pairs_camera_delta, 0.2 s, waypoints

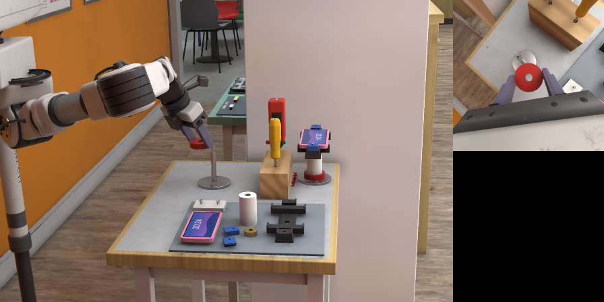R -68 -27 1823, 40 71 58, 68 19 -71, 55. Base. Camera 665, -3 -95 -30

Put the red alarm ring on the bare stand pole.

position x=-8 y=-5 z=+9 rotation rx=+0.3 ry=-6.2 rz=-1.9 grip=-10 | base forward=-1 left=-1 turn_left=+0.0
